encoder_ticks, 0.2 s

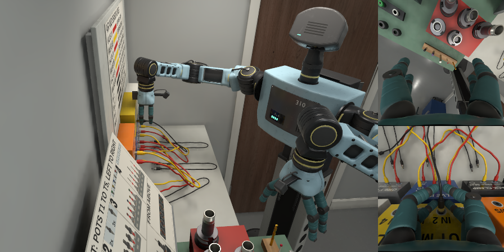R joints 64 72 -47 96 83 -107 -40, 461 -417 1088, 2 0 -100, 50 87 1, 5, tips 18 -11 131, 19 10 131, -19 15 131, -19 -14 131. L joints 91 54 -65 97 -86 116 -46, 471 270 1175, 0 0 -100, 0 -100 0, 112, tips 19 66 131, 19 -66 131, -19 -66 131, -19 66 131. Torso joints 759. Base. Camera 952 484 1646, -54 -68 -49, -80 60 5
2773,2867,1510,3144,2993,830,1594,5,18,-11,131,19,10,131,-19,15,131,-19,-14,131,3087,2657,1307,3149,1071,3363,1529,112,19,66,131,19,-66,131,-19,-66,131,-19,66,131,759,0,0,2048

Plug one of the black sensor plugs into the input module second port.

2773,2867,1511,3144,2993,830,1594,0,18,-6,131,19,6,131,-19,15,131,-19,-14,130,3087,2657,1307,3149,1071,3363,1528,112,19,66,131,19,-66,131,-19,-66,131,-19,66,131,759,0,0,2048
